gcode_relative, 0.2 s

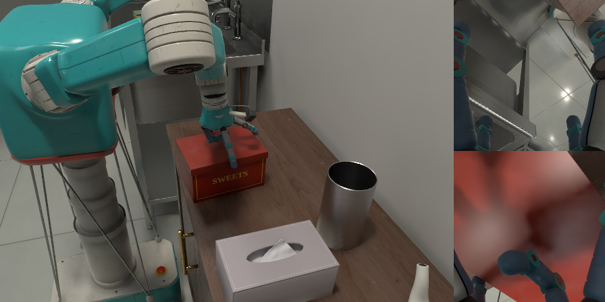R 376 -239 104, 10 0 -99, -99 -11 -10, 66, tips 0 -97 106, 85 0 117, 0 -17 79, -85 0 117. L 352 192 247, 0 0 -100, 0 -100 0, 126, tips 0 73 123, 73 0 123, 0 -73 123, -73 0 123. Camera 192 -976 613, 22 80 -56, 96 -26 0

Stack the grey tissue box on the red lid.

T1 G91 G1 X-0.2 Y-8.0 Z23.6 A0.0 B0.0 C0.0 S66.1
T1 M100 (index) -1.0 0.0 0.3
